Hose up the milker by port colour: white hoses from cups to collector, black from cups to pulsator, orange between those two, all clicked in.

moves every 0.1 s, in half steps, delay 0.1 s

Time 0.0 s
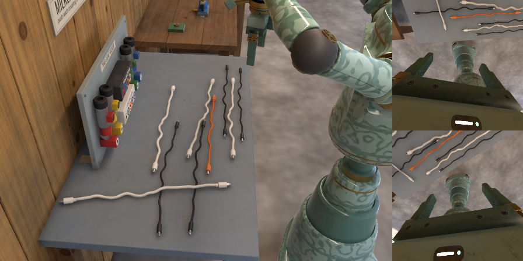C540 R561643566500600500536501593110e618593611 L544632494500600500536500593110e562593426

hold
R500504500 L500504500
R500518500e497516501 L500518500e506502500
R500536500e497532503 L500536500e509512499
R500550500e494544506 L500548500e507524498
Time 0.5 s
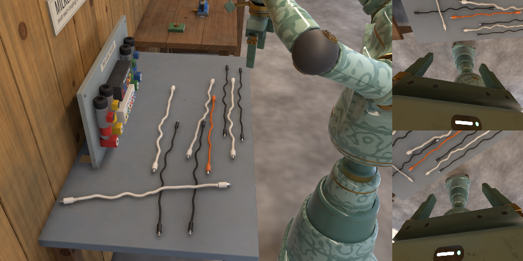C540 R561647566500600500535501594110e618596612 L544637494500600499536501593110e563594425

R500550500e494546506 L499550502e503530499
R500548500e494546506 L500548500e500534500
R500542500e494544506 L501544498e500536500
R502540501e494544506 L503542499e500534500
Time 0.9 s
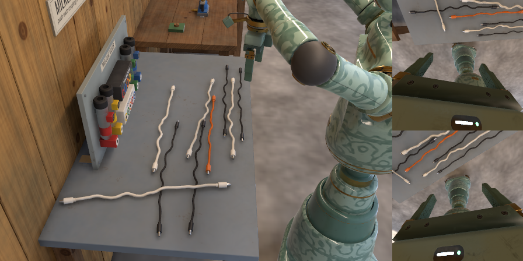C540 R561658566500600500535500593110e616606613 L544647494500600500536501593110e563602425

R503538499e496540507 L503538499e500532500
R503528499e496534505 L502528501e502528501
L504510499e506512500
R504500499
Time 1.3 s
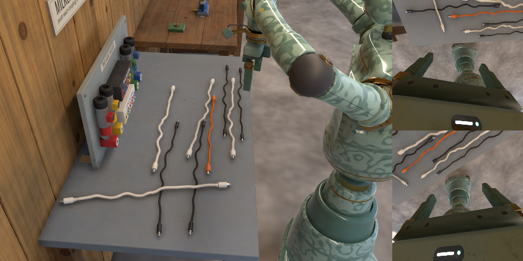C540 R561664566500600500535501593110e615613614 L544653494500600500536500593110e564607425

hold
hold
hold
hold
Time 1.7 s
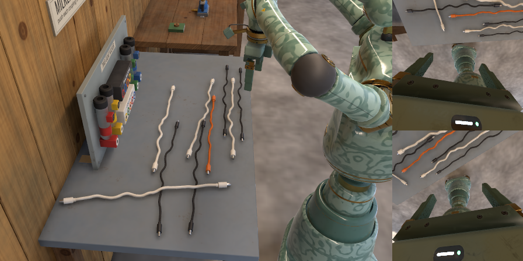C540 R562663566499600500536501593110e616613614 L544653494500600500536500593110e564607425

L500500500
L497502501499500502500
L493504502500500506500
R500500500 L489504503500500508500
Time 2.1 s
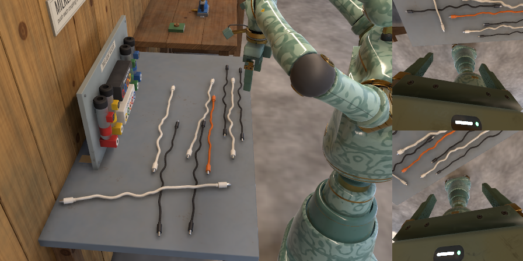C540 R562664566500600500536501593110e616613614 L544653494499600499536501593110e564607425

L484504503500502513500e504494501
L479506506500502515500e504492501
L475506507500502519500e503494503
L468508507500504521500e501496503
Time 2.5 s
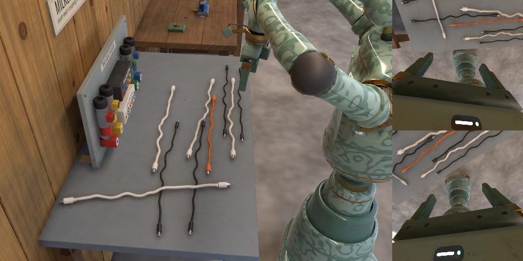C540 R562664566500600500535501593110e616613614 L539655495487599499537505593110e565606426

L465506510501506523500e503494503
L460504513502508528500e503494505
L458500514501510532500e503494505
L457498518500512534500e503492505
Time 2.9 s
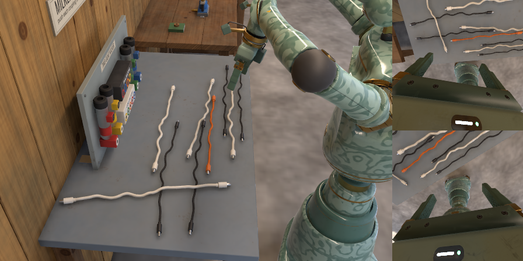C540 R561664566500600500535501593110e616613614 L530656498469595501540513591110e565605427

L455494522501516536500e505492506
L454490525501520538500e505492506
L454486527500524540500e505492506
L458480535499528542500e505490506
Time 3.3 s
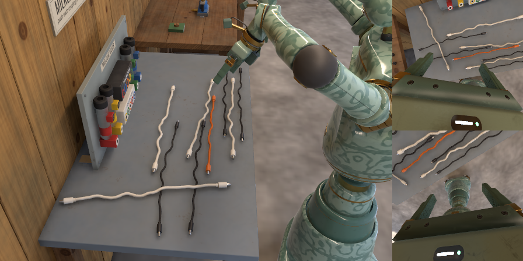C540 R561664566500600500535501593110e616613614 L520654503445583507548525584110e566603428

L462476540499532544500e506490506
L470472547496538545500e506490506
L479470554494544546500e506490506
L490468560491548548500e506488508
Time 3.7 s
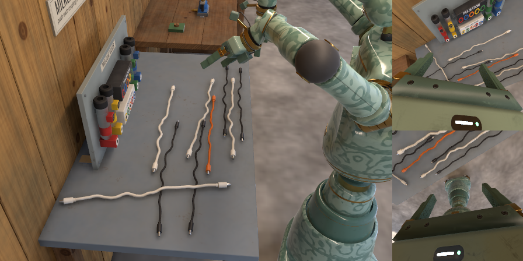C540 R561664566500600500535501593110e616613614 L514649511427565520556541571110e567601430

L503468564491550548500e506488508
L518472569488556546500e506490506
L536480572484560545500e508490507
L551488571480564544500e508490507
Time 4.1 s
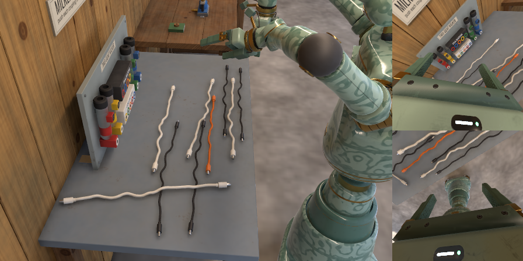C540 R561664566500600500535500593110e616613614 L515643525421542546560567543110e568598432

L563496568473570546500e508488507
L568504563463576551500e509490505
L560510550454578559500e508492500
L544512535448578565500e508494496
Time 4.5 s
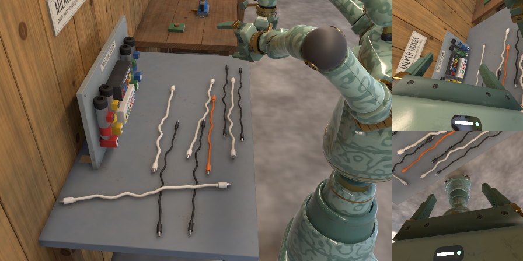C540 R562664566500600500535501593110e616613614 L529644541444531577536593489110e571595434

L526512517447574569500e506496494
L518516503447570569500e504498493
L525528493449574570500
L548548488449584570500
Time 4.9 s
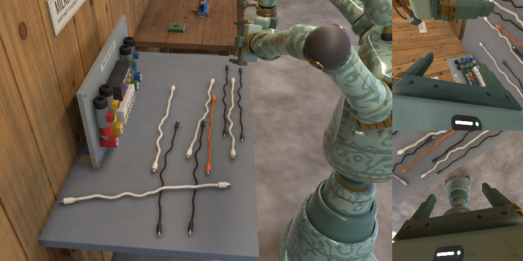C540 R561664566500600500535501593110e616613614 L535648542470542586471582450110e572595433

L577572480448592565500
L598588470451594556500
L603594459456592547500e479522500
L595592446457590543500e475526499
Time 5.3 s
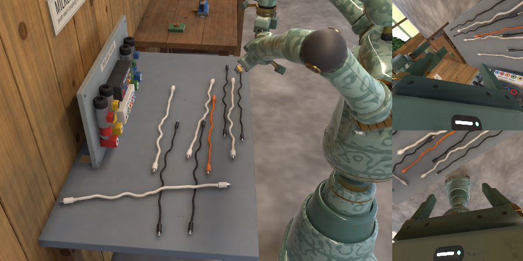C540 R561664566500600500536501593110e616613614 L550663538499563578418544463110e570596432

L577590434460588542500e475526500
L559582426462584540500e477526501
L541574423465582539500e479526500
L522564423467578540500e481524500
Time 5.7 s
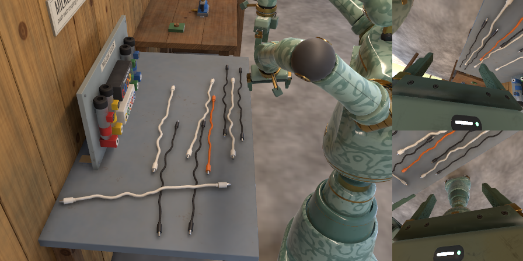C540 R561664566500600500535501593110e616613614 L566683522517587546403508522110e564603432

L506554427467572540500e481522500
L492546431468568540500e482522503
L480538437471562539500e483522501
L471528445473556538500e485520500
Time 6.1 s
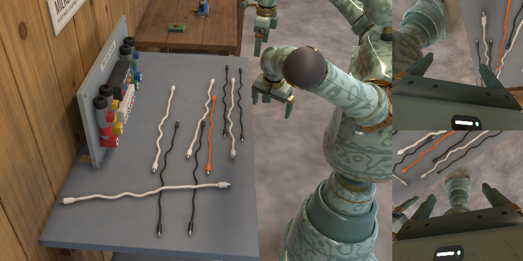C540 R561664566500600500535501593110e616613614 L565693508508597521422493562110e561606432

L467520452474552536500e487518502
L464512461477548535500e489518503
L463506470479542533500e489518503
L462500475482536532500e491518503
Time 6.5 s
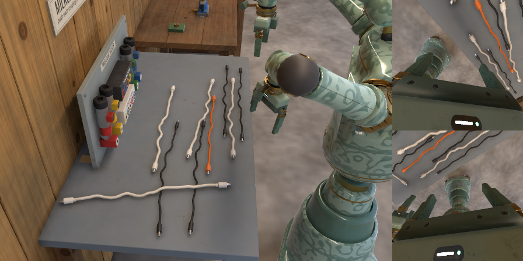C540 R561664566500600500535501593110e616613614 L556697498484599503456490589110e558612431

L462496480482532532500e490516505
L465492485485528529500e492514504
L469490490486524525500e492512504
L473488494488522524500e493512502
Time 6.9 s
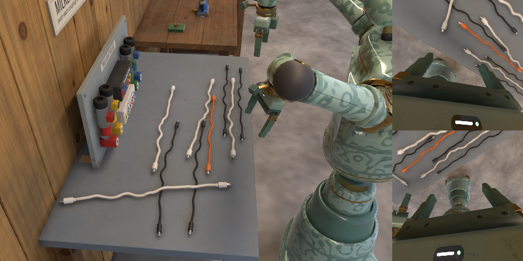C540 R561664566500600500535501593110e616613614 L548696495463593497478494597110e556615431

L477490495491518522500e494512500
L480488496492514518500e496510501
L484490497493510515500e496508501
L486490498494508513500e497504503
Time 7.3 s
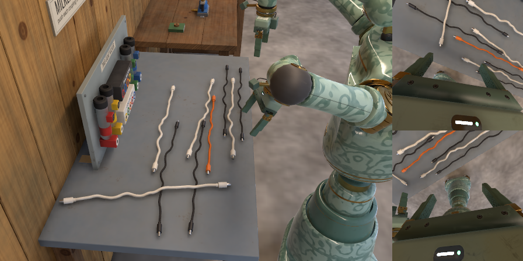C540 R561664566500600500535501593110e616613614 L544693494451587496489498599110e555617431

L490492499497506510500e498504499
L494494500498504508500e497504501
L496496499499504504500
L498498499499502502500
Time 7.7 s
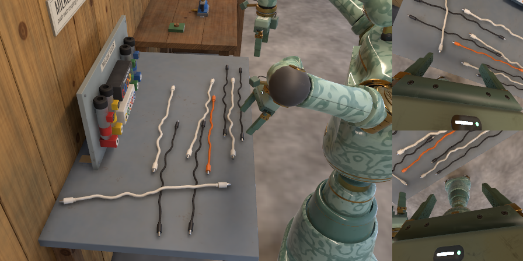C540 R561664566500600500535501593110e616613614 L542692494446584497493500600110e555618431

hold
hold
R496512513503502505497 L501506503500492500495
R490528531505506512489 L500516506501482498482
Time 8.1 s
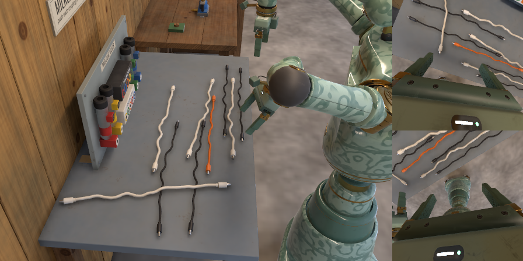C540 R561665567498600500536500593107e616613615 L542693494446584495491500600106e554618432

R485552556508512521500 L497530516499468496500
R477572579514516529492 L495540522500454494486
R474584590516518535500 L497546524502448494500
R473586594518520535492 L497550524504444495487
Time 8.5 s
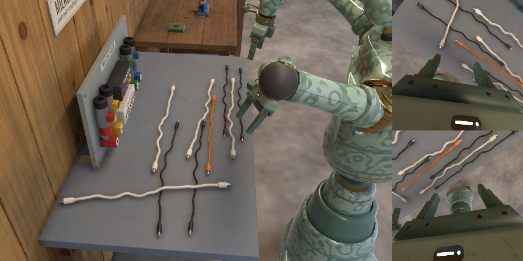C540 R556679582480597510546500589091e621621624 L541701498453586480462500592078e549623445

R473584592519520533500 L497550524504446495500
R475578586520518531497 L497546524504450495495
R482558565516514524500 L498534518503462497500
R489536541512510516500 L499522510503476499500
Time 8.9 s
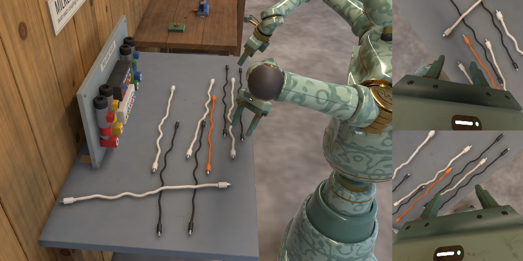C540 R551695600462589526557500582080e625630631 L540711503466588467431500573060e546632456

R497514518 L501508503502490501500
L502502501
L500500500500500500500
L500500500
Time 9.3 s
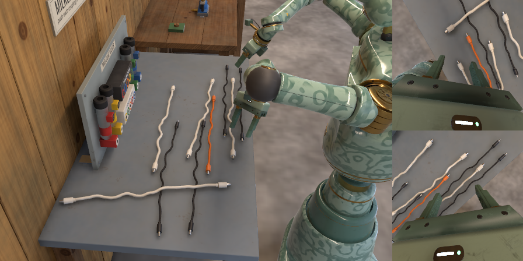C540 R551697602460587529559500581080e626631632 L540712503467588466428500569060e546633457

R499500502500500500497 L500500500500500500497
R500506508500506500500 L502502501500496500497
R500518519500514500490 L501508503501490498495
R497534535498528499500 L498520506501482498500
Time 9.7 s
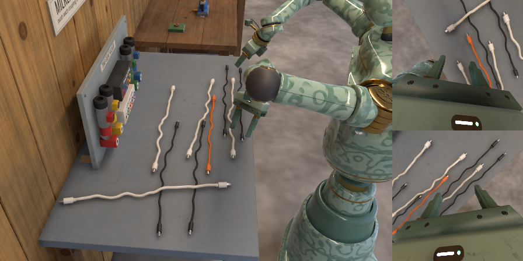C540 R551699604462587531563500578068e625632632 L540713503469588465426500567053e546634458

R495548549499540497490 L498530508503474499494
R494558559499546497500 L499534510503468499500
R495560561496548499491 L499534510503466499494
R497562562496550499500 L498536512502466501500
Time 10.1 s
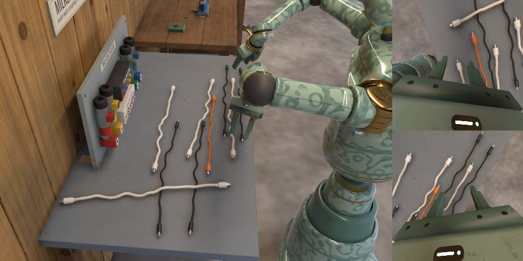C540 R549711616475588539584500554049e621638631 L540720505478589460413501549041e545641461

R497562562496552499490 L498536512502466501493
R496564560498552499500 L498538512503466499500e498546512
R496562560498550499491 L498536512504466499495
R495558555496546499500 L499534510504468499500
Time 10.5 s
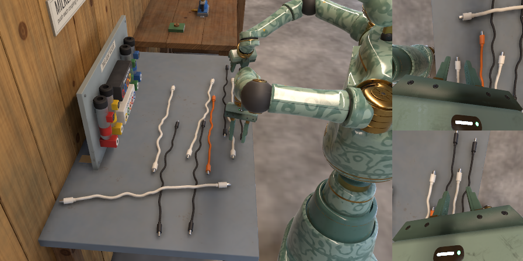C540 R549725629492590544598500518030e616648628 L539728508490590457403500525029e544650465

R497552549496542501497 L499530510502470501500
R497538535497532501500 L500524508502478501500
R499524523500520500500 L500514506502486501500
R501510511
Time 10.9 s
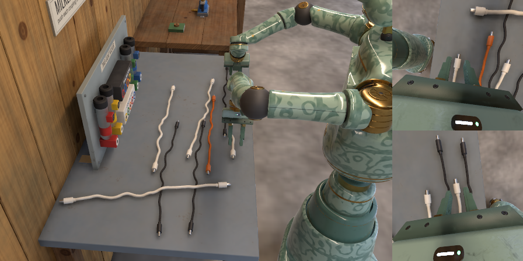C540 R548733637503591542600500495027e613654625 L539733510497590457400500509029e545654466

R499502502499502502500
R500498500
hold
hold
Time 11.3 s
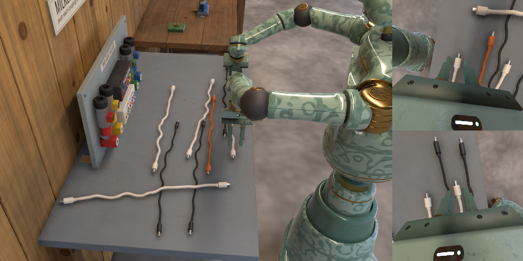C540 R548734638503591542600500493027e612656624 L539733510497591458400500507029e545655466

hold
hold
R501496498
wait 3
R499508502 L499510504
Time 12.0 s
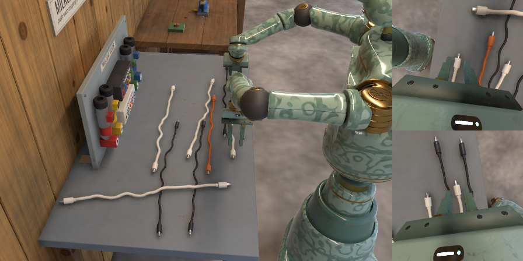C540 R548734638503591542600500493027e612655624 L539733510497591458400500507029e545655466

R499518504500502500500 L498520508
R500528506 L495530509
R500534506 L494534511
R501536504 L498536508
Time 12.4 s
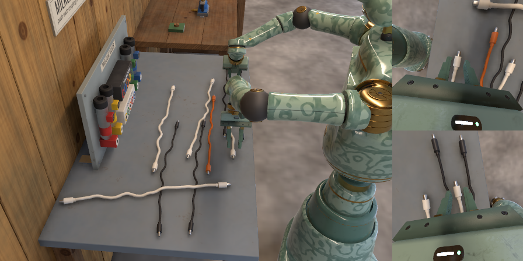C540 R548739639504591542600500492027e611659623 L538739512497590457400500507029e546659469

R502532501 L499532502
R501522498 L500524500
R501514498 L503514499
R500506500 L502506501
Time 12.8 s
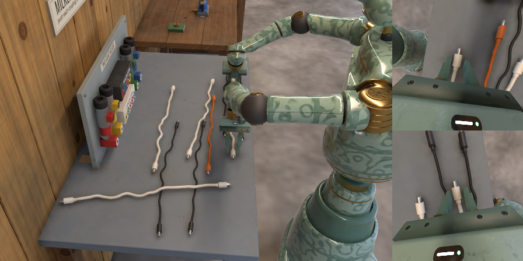C540 R548745639504591542600500492027e610663621 L538745512497590457400500507029e546663471

hold
hold
L501498498
hold
R502502501 L501502498
